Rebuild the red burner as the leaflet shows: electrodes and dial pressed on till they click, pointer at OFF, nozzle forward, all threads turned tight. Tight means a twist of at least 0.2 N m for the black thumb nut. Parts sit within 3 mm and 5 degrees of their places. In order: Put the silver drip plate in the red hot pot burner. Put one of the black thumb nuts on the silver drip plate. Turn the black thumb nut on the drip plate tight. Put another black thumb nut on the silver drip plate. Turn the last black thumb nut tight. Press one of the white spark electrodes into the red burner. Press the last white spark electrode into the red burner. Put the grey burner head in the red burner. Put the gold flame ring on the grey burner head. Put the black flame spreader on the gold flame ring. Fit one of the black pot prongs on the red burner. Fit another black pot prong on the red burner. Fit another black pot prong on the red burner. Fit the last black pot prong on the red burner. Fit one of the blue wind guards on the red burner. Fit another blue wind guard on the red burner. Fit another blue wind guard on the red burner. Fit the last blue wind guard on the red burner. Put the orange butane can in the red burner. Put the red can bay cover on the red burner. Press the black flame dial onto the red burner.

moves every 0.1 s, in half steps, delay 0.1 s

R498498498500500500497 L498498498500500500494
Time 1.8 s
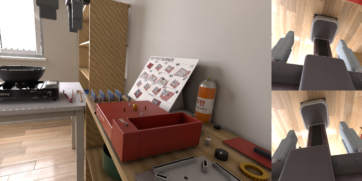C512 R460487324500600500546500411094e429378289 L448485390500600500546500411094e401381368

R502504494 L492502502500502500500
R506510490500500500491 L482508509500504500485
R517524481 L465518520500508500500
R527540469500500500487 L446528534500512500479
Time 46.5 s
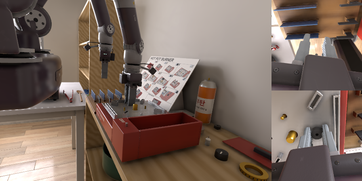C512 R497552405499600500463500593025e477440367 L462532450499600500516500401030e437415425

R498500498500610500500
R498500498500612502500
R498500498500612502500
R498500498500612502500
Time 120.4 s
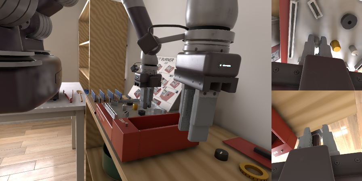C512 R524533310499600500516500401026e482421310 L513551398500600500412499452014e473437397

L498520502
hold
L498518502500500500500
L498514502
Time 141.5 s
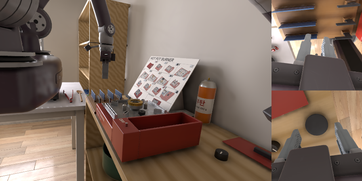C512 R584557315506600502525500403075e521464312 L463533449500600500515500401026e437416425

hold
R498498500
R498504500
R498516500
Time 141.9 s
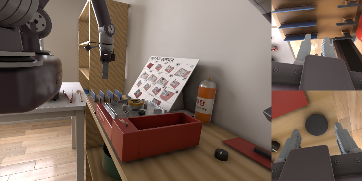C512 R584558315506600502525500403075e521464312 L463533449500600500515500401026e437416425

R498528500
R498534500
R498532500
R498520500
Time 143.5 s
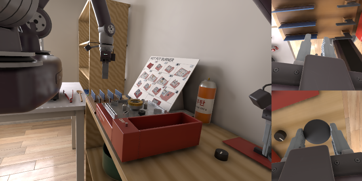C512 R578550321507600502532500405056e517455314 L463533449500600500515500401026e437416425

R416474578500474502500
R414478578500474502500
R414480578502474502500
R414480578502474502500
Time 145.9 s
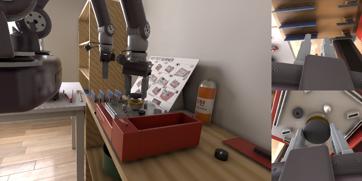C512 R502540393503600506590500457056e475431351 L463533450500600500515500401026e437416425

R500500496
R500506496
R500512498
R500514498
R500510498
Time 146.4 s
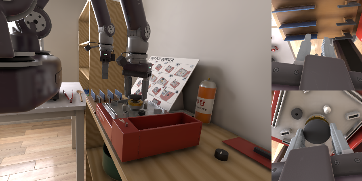C512 R502542393503600506590500457056e475432352 L463533450500600500515500401026e437416425

R500506498
R498506496
R498508496
R498506498
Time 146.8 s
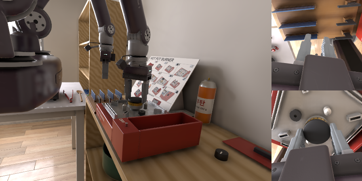C512 R502544393503600506590500457056e476433353 L463533450500600500515500401026e437416425

hold
hold
R500502498500500500513
hold
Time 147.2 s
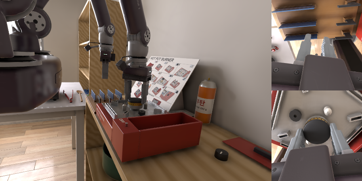C512 R502545393502600506590501457056e476434353 L463533450500600500515500401026e438416425

hold
hold
R498490498
R498480496
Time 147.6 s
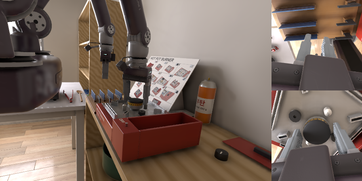C512 R503546393502600506590501457069e476434353 L463533450500600500515500401026e438416425

R503472482500506500500
R510468456498514502500
R519472429498524502500
R527482401498532502500
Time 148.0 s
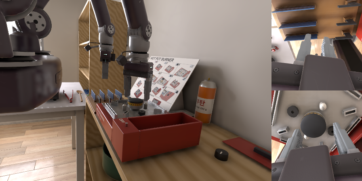C512 R504540389502600506588501452069e475430349 L463533450500600500515500401026e438416425

R529488385498536502500
R529490383498538502500
R529492381496540502500 L500492496500498500500
R529492381496540502500 L500484496500492500500
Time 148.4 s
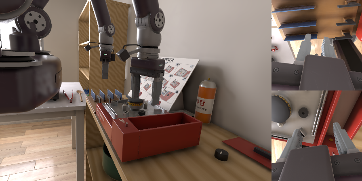C512 R510537366502600505573502431069e477424336 L463533450500600500515500401026e438416425

R529492381496538502500 L502484490500480500500
R529492381496538502500 L507494482500462500500
R529492381494538502500 L511506472500442500500
R529492381494538502500 L514516467500426500500
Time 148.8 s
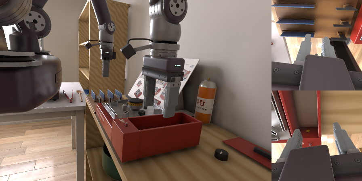C512 R516535341501600504549503413069e479421323 L464531447500600499531499405026e437414423

R527492389496538502500 L516522463500416500497
R525494401496534502500 L516524461500410500500
R520494421494524502500 L516524461500410500500
R512496447496516500500 L516524461500410500500
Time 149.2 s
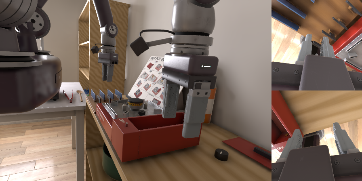C512 R522534318500600502524502403069e482420313 L468535440500600500580500440023e442416421

R505496472496510500500 L516524461500412500500
R501498488 L516522461500412498500
L514522467500420498500
L509524472498436500500
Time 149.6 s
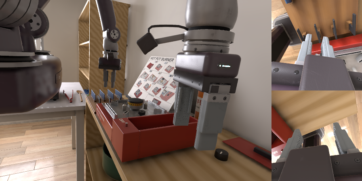C512 R524534310499600500516500401069e483420310 L472541431499600500600501504023e448420418

L507524480498456500500
L505524488500474498500
L500518494500488498500
hold
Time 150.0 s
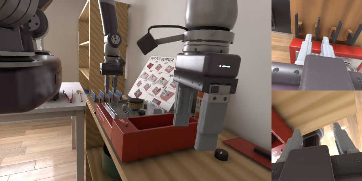C512 R524534310499600500516500401069e483420310 L474547427499600499592501539023e453424417

hold
hold
R498498500 L498500500
hold
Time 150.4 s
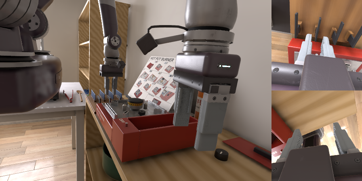C512 R524534310499600500516500401069e483420310 L474548426500600499591500541023e454424417

L498506500
L496514500
L496524500500502500500
L496532500
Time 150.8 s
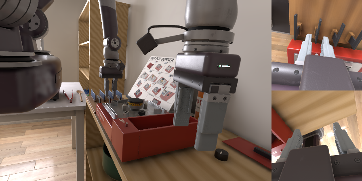C512 R524534310499600500516500401069e483420310 L474550426500600499591500540023e455426418

L498528500
L498520500
L498512500
L498506500500500500477
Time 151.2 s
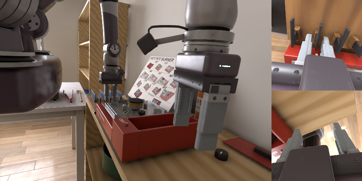C512 R524534310499600500516500401069e483420310 L473556426500600499592501540023e458431420

L498502500
hold
hold
hold
L498490500
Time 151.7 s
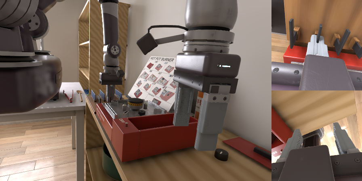C512 R524534310499600500516500401069e483420310 L474557427500600499592501540003e459431420

L498476500
L498454498
L500436494500502500500
L507430484500506500500
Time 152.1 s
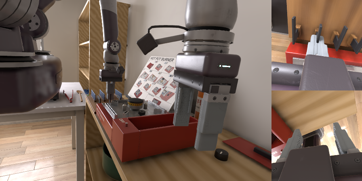C512 R524534310499600500516500401069e483420310 L474551426500600499592500540003e456427418

L512434466500514500500
L525450441500526500500
L534468417500536500500
L540480404498540500500
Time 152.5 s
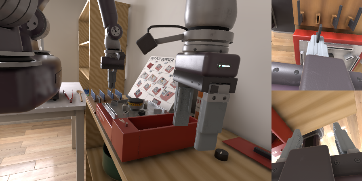C512 R524534310499600500516500401069e483420310 L477538419500600500596500529003e449418409

L543486400498542500500
L541490398498544500500
L541490398496544500500
L541490400496542500500
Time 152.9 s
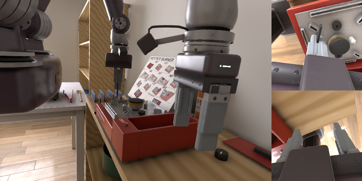C512 R524534310499600500516500401069e483420310 L486535398500600501600500498003e451417396

L538492406496540500500
L530504423498532498500
L521516443498524498500
L511522468498514500500
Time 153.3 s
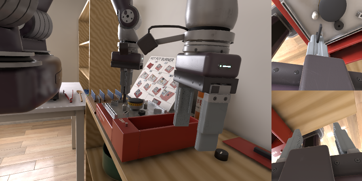C512 R524534310499600500516500401069e483420310 L494534378500600501595501470003e455420386

L502522490
L498512500
hold
hold
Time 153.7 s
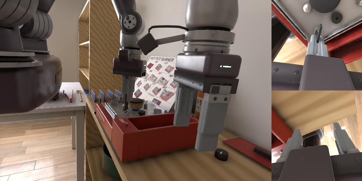C512 R524534310499600500516500401069e483420310 L496538374499600500593501464003e458423383

hold
L498500500
hold
L496502500
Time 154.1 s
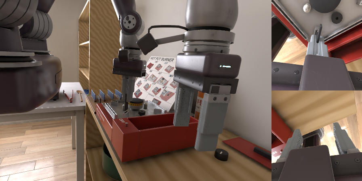C512 R524534310499600500516500401069e483420310 L496538374499600500593501464003e458423383

L496504498500500498500
L496506498
L498506502
L498504504
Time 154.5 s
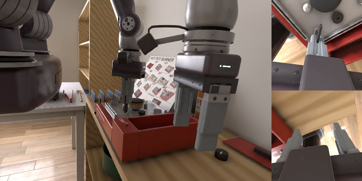C512 R524534310499600500516500401069e483420310 L495540373500600500593500464003e458424383

L498502502
L498504502
L498504502
L496504502
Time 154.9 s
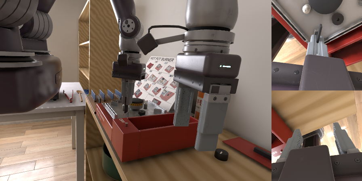C512 R524534310499600500516500401069e483420310 L495541374500600500593500464003e459425383

hold
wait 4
L498498502
hold
hold
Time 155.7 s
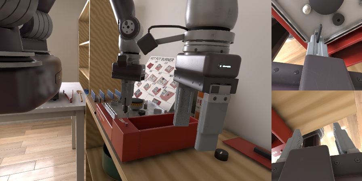C512 R524534310499600500516500401069e483420310 L495542374500600500593500464003e460425383

L498504502
L496510502
L498514502498500500500
L498512502
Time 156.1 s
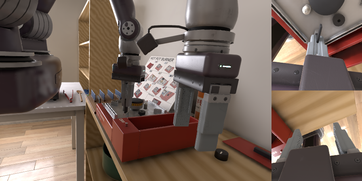C512 R524534310499600500516500401069e483420310 L495543374500600500593500464003e460426383

L498506502498500500500
L496502502
L496500502500500500500
hold
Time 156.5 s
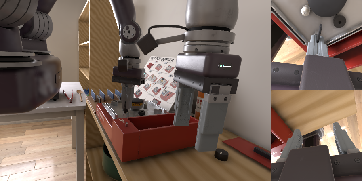C512 R524534310499600500516500401069e483420310 L495545374500600498593499464003e461427383

L498500502500500500512
hold
hold
hold
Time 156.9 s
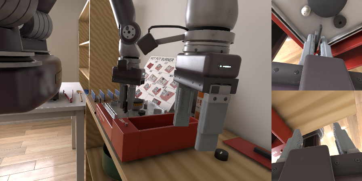C512 R524534310499600500516500401069e483420310 L495545374500600498593500464015e462427383

L496496500
L496486500
L498474502
L496458506500498500500
